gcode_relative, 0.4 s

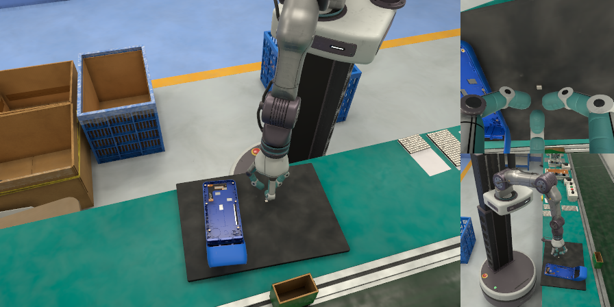R 465 73 793, 15 2 -99, -1 100 2, 14, tips 0 -15 111, 11 7 110, -11 7 110. Camera 930 231 1486, -57 -32 -76, -49 87 0

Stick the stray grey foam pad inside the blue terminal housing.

G91 G1 X2.3 Y5.1 Z-8.2 A0.2 B-0.2 C0.0 S17.0
